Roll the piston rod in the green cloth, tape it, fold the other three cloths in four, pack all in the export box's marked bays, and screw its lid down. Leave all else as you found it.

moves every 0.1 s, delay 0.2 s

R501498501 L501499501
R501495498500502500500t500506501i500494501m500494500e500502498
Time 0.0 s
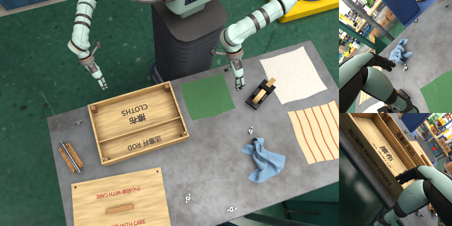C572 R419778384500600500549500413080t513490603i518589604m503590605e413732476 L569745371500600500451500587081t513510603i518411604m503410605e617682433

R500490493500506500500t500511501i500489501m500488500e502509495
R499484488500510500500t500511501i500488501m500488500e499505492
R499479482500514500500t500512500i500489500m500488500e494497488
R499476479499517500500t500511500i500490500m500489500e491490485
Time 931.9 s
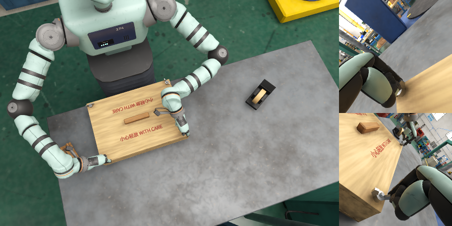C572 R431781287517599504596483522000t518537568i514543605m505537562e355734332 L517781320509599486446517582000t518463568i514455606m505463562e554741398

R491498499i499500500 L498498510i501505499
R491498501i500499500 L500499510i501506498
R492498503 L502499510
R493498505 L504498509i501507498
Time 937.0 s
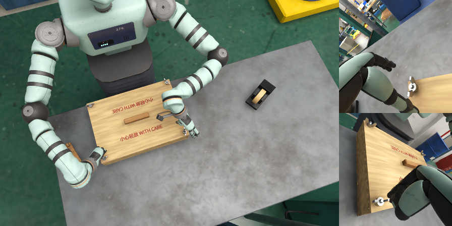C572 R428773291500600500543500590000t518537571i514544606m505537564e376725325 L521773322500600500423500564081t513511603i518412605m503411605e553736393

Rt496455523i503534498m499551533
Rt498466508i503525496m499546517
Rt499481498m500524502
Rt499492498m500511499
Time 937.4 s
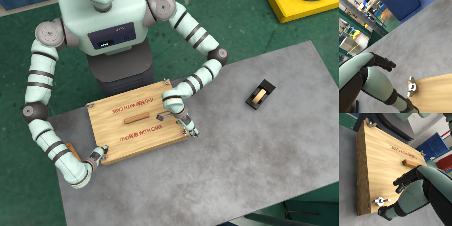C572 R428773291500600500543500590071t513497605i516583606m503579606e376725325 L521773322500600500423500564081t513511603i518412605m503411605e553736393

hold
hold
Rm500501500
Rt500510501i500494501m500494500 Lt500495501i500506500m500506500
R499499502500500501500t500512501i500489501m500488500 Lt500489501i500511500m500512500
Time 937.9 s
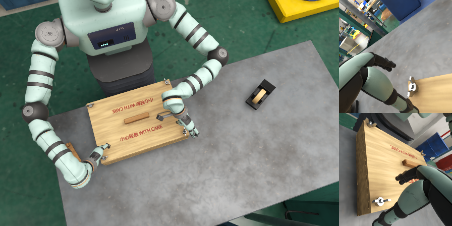C572 R428773291500600500543500590080t513490603i517588604m503590605e376725325 L521773322500600500423500564081t513511603i518412605m503411605e553736393

Rt500512501i501487501m500488500 L499499501t500488501i500512500m500512500
R500500502t500512500i501489500m500488500 L499500501t500487500i500512500m500512500
Rt500512500i500490500m500488500 L500500501t500488500i500513500m500512500
R500500502t500512500i500490500m500488500 L500500501t500488500i500513500m500512500
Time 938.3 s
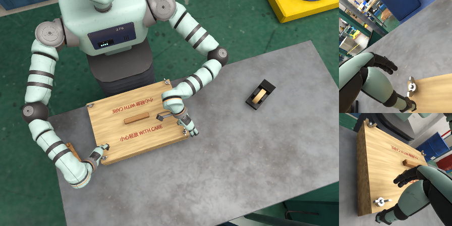C572 R428774291500600500543500590061t513503605i518575606m503577605e376725325 L520774322500600500423500564062t513498605i518425605m503423605e553736393

R500500502t500512500i500490500m500488500 L500500501t500487500i500512500m500512500
R500500501t500511500i500489500m500488500 Lt500488500i500510500m500512500
R499500501t500506500i500495500m500492500 L500500502t500490500i500505500m500507500
R499500502t501507498i500493498m500497499 Lt500497500i500504500m500505500
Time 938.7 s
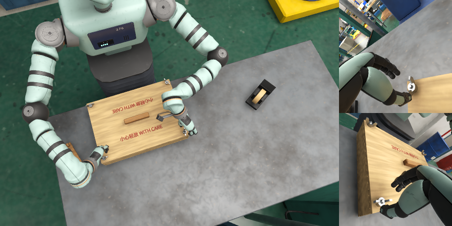C572 R428774291500600500543500590034t513517605i518563606m503563605e376726325 L521774322500600500423500564033t513484605i518440605m503437605e553737393

R500500502t500500499i500496500m500498500 L499500501t500497500m500503500
Rt500501500i500498500m500499500 L499500501i500502500m500501500
R500500501t501512497i500492498m500495499 L500501501t501487497i500508498m500505499
Rt500499501i500499500m500498500 Lt500498500i500501500m500501500
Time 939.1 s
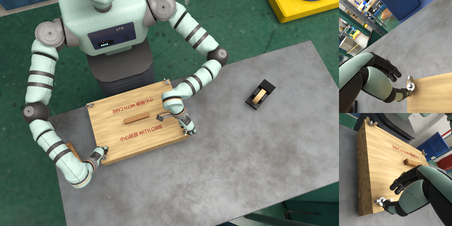C572 R428775292500600500544500590024t513521604i518557605m503558605e376726325 L520775322500600500423500564024t513479605i518443605m504443605e553737393

R499500502t500502500i500497500 L500500501t500491498i500506499m500504499
R499500502t500510497i500493498m500496499 Lt499505501i500496501m500499500
R500500501t500498500i500502500m500500501 L499500502t499504501
R500500501t500497501m500501500 L499500502
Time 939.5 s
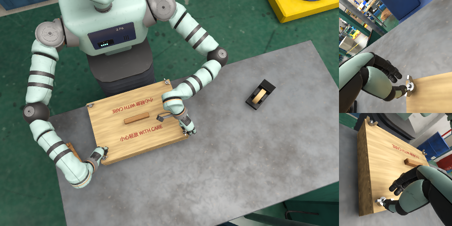C572 R428776292500600500544500590016t513525603i518553605m503556605e376726326 L521776322500600500423500564013t513472603i518448605m504446605e552738394

R500500502i500506502m500502501 L500500501
R499500502 L500500501
R499500501 L500500501
R500501501 L500500501
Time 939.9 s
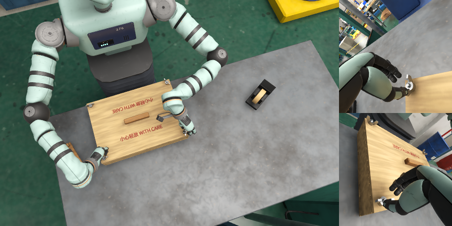C572 R428776291500600500543500590020t513523604i518556606m503556605e376727326 L521776322500600500423500564021t512477605i518444605m503444605e552738394

L499500501
R499500502 L499500501
R499501502 L500501501
R499503501 L500503501
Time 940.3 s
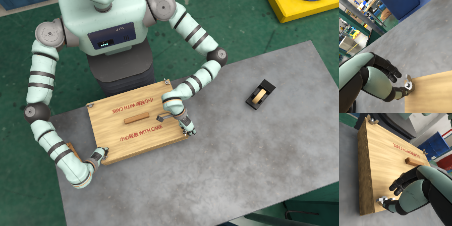C572 R428777291500600500543500590021t513523604i518556606m503556605e376727326 L521777322500600500423500564021t512477605i518444605m503444605e552738394

R500504501 L499504501
R500504502 L499504501
R500503502 L500504502
R500503501 L500504502
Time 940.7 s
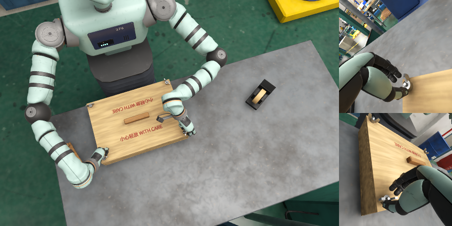C572 R428779292500600500544500590021t513523604i518556606m503556605e377729326 L520779322500600500423500564021t512477605i518444605m503444605e552740394

R500503501 L500503501
R500503502 L499502501
L499501501
L500500501
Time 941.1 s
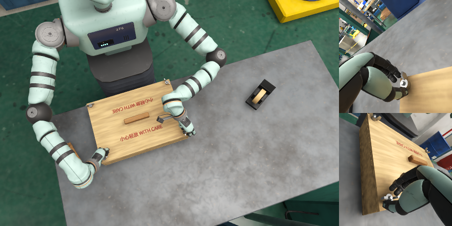C572 R428781291500600500543500590021t513523604i518556606m503556605e377730326 L521781322500600500423500564021t512478605i518444605m503444605e552741394

R499499501
hold
hold
R500498502500507500500 L500498501500507500500
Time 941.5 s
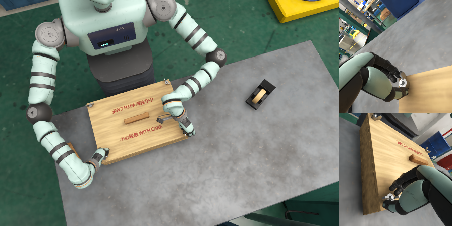C572 R428782291500600500543500590021t513523604i518556606m503556605e377730326 L521782322500600500423500564021t512478605i518444605m503444605e552741395

R500498502500514500500 L500498501500514500500
R500498502500516500500 L499498501500517500500
R500498502500516500500e487499502 L500498501500517500500
R500499502500516500500 L500498501500516500500
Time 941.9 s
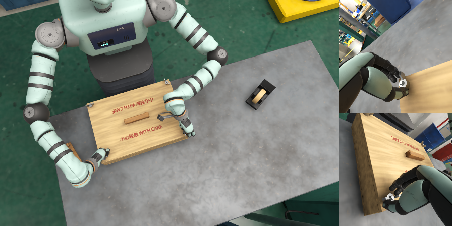C572 R428782292499600500558500582021t513522604i518556606m504556606e372731327 L520782322500600500435500576021t513478605i518444605m503444605e554741398

R500498502500516499500 L501498501499516500500
R500498502500516499500 L500499501499516500500t499499499
R500499502500516500500 L500499501500516500500i500501500
R500499501500516500500t501501500m500499499 L500498501500516500500t498499499
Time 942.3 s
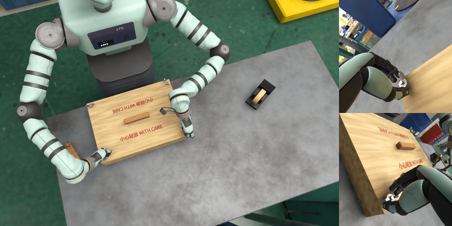C572 R428782292500600500576500565022t512522605i518556606m504557606e365730328 L521782322500600500456500590022t514478605i517443605m503444605e557740402

R501498501500516500500 L501498501500516500500
R500498501500517500500 L500499501500516500500
R500499502500517499500t501502500 L500499501500516501500
R500498502500516499500 L500498501500517501500t498499500i501501500
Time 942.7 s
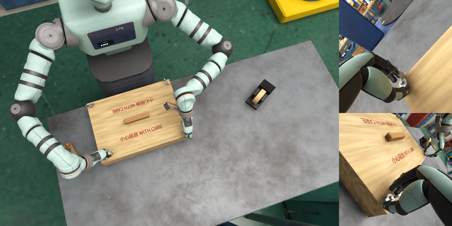C572 R429782292499600501590501544022t512522605i518556606m504557605e359731330 L521782322501600500479500598022t514478604i517443605m503444605e560739406

R500498501500516500500 L500498501500517500500t497499500
R501499501500516500500 L500498501500516500500
R501498502500516500500 L500498501500516500500
R500498502500516500500t502502500e491494503 L500499500500516500500t498499500
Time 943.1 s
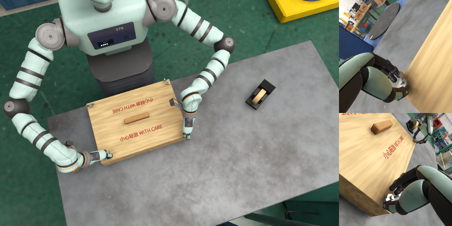C572 R429782292500600501598500521021t512522605i518556606m504557605e353730332 L520782322500600500504500600021t513478604i518443606m503444605e561738408

R500499501500516500500t502502499 L500499501500516500500
R501499501499516500500 L501498501500516500500i499501499
R501498501499516500500t502502499 L500498501500517500500t499498500
R500498501500516499500m499499500 L500499501500517500500
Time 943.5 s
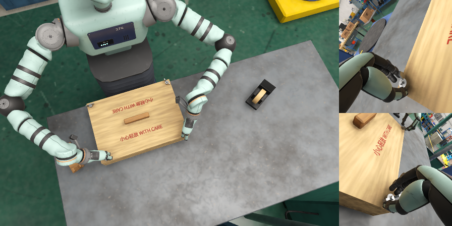C572 R429782292499600500600501493021t512522604i518556606m504556605e349727334 L521782322500600500531500595021t512478604i518444605m503444605e562736409

R501498501500516499500 L500499500500516500500
R501498501500516500500 L500498500500516500500t499499500
R501498501500516500500 L500498501499516500500i500500501
R501498501500517500500t502502500m500499500 L500499501499516500500
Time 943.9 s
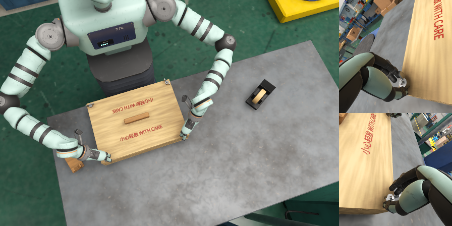C572 R429782292500600500596500472021t513522604i518556606m503556605e346725335 L520782322500600500551500586021t513477605i517444605m503444605e562736408

R500498501500517500500 L500499501500517500500
R500498501500516500500m501499500 L500499501500517500500
R501498501500515500500 L499499500500515500500i501501500
R501498501500510500500 L499499501500509500500
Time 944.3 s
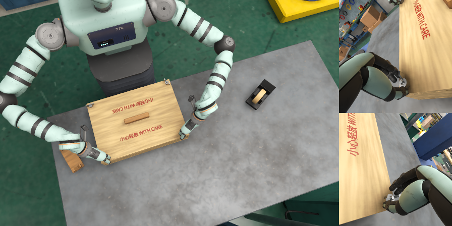C572 R430782292500600500586500449021t512522604i518556606m503557605e345723335 L520782322500600500571500571021t513477605i517443606m503444605e560737406

Rm500498500
R500499501 L500499501i501501499
Rt503503500 Lt497498499
R500498501500501500500m500498499 L500499501500501500500i500501499
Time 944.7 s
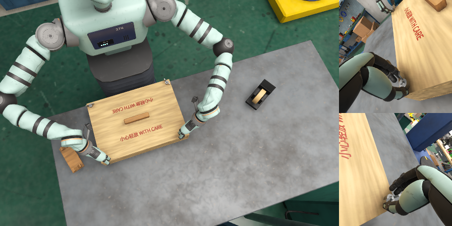C572 R430782292500600500581500442022t512522605i518556606m504556606e345723335 L520782321500600500576500565021t513478605i518444605m503444605e560737405

R500498501500506500500 L500499501500506500500
R500499501500511500500t504503500 L499498501500511500500
R500499501500513500500 L499498501500514500500
R500499501500514500500t504504499m499498499 L499498501500514500500
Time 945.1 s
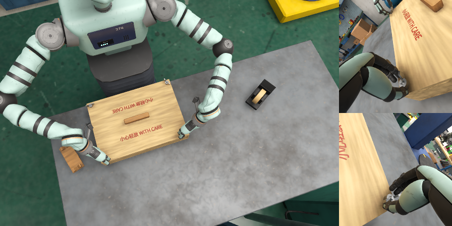C572 R430782292500600500576500435022t512522605i518556606m504556606e345723335 L520782321500600500581500558021t513478604i518443605m503444605e559738404

R500499501500514500500e505499497 L499498501500514500500
R500498501500514500500 L500499501500514500500
R500498501500514500500t505504499 L499499501500514500500t496498499
R500499501500514500500 L499498501500514499500
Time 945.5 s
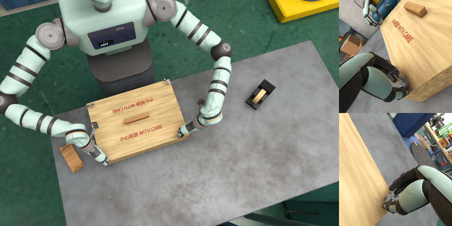C572 R430782292500600501561500421022t511522605i518556606m504557605e346723334 L520782321499600500592500540022t514478605i517443605m503444605e556738400

R500499500500514500500 L499498501500514499500i501502500
R500498500500514500500t506504499m499496499 L499498501500514500500t495498499
R500498501500515501500t507505499 L499498501500514500500t497496499
R500499501500515501500 L499498502500514500500t498492499i500504499m500502500
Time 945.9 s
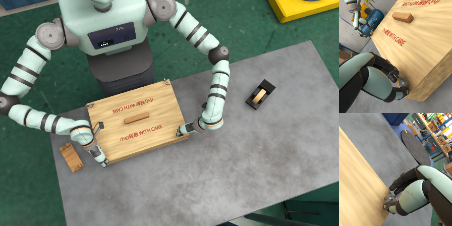C572 R430782291501600501541500409023t511521604i518556606m504557605e349724333 L520782321500600500598500517022t515478604i517443605m503444605e553738395

R499498501500514500500 L499498502500514500500t498488497i500507498m500503499
R499498501499514500500t509506499m499495499 L499499502500514500500
R499499501499515500500 L499498502500515500500t496491498
R499499501500515500500t510507499m499495498 L498498502500515499500t496494498i501506499
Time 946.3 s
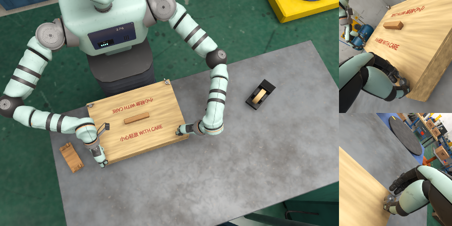C572 R430782291500600500524500403023t510521604i518556606m504557606e352725332 L520782321499600500600501500019t518476604i516443605m504446604e550737391

R499499501500515500500t511507499 L498499503500514499500t495495499i501505499m500499501
R499498501500515500500t512508499m499494498 L499498503500514500500t495496499i502504499
R498498501500515500500t513508499 L499498503500515500500t494496499
R499499501500514500500t514508499m499493498 L499498503500514499500
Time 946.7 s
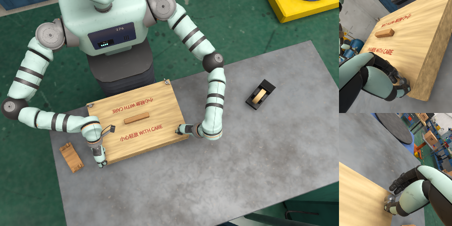C572 R430782291501600500503500400023t509521604i518556606m504558605e356726330 L520782321499600500598501479020t519476604i515442605m503446605e546736386

R499498501500509500500t515509499 L499498503500509499500t493497500i502503500
Rt516509498
Rt516510498m498492498
Rt517510498 Lm500499500
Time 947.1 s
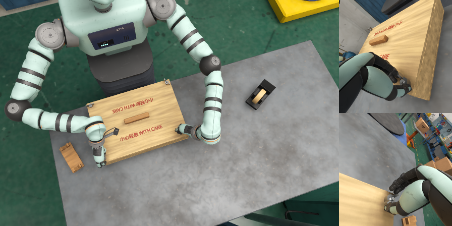C572 R430782291501600500492500400024t509521605i518556606m505558606e359726329 L520782321500600500594500467020t521477605i515442605m503446605e544735383

R499499502500503501500t518510497 L500499503t492498499
R499499501500506501500t518511497m498491497 L500499503500504500500
R499499501500509500500t519511497 L500499504500507500500
R499499501500511500500 L500499503500507499500t492499500i502502500
R499498501500511500500t520512496m498490496 L500499503500507499500t492497500i502503500
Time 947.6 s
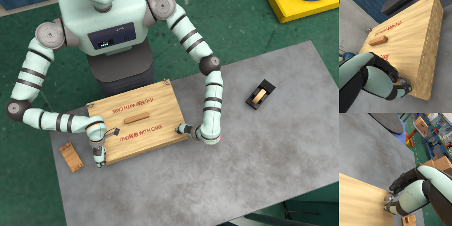C572 R430782291500600500488500401023t509521604i518556606m505558606e360726329 L520782321499600500593501464021t521477604i515443605m503445605e543734382

R499499502500511500500 L500499504500508500500t492496499i502504499
R499499501500512500500t521513496 L501499504500508500500
R499498501500512500500m497489496 L501499504500508499500t491497499i503503499
R499498502500512500500t522513496 L500499504500508499500t491498500
